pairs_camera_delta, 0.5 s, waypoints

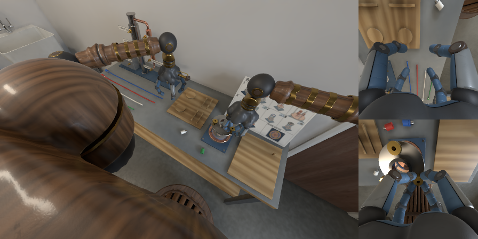R 278 46 678, 0 57 82, 18 81 -56, 22, tips 0 -20 179, 20 0 179, 1 21 179, -21 1 178. L -49 -170 798, 0 57 82, 21 80 -56, 84, tips 0 52 179, 52 0 179, 0 -52 179, -52 0 179. Camera 1609, 0 -57 -82

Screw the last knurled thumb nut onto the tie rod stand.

R: position x=+0 y=+1 z=+0 rotation rx=+0.0 ry=+31.1 rz=+45.0 grip=-15 thumb thumb_x=+0 thumb_y=+11 thumb_z=-6 index index_x=-15 index_y=+0 index_z=-8 middle middle_x=+0 middle_y=-17 middle_z=-9 ring ring_x=+14 ring_y=-1 ring_z=-7 | L: position x=+0 y=+1 z=+0 grip=+1 thumb thumb_x=+0 thumb_y=+0 thumb_z=+0 index index_x=+0 index_y=+0 index_z=+0 middle middle_x=+0 middle_y=-1 middle_z=+0 ring ring_x=+0 ring_y=+0 ring_z=+0
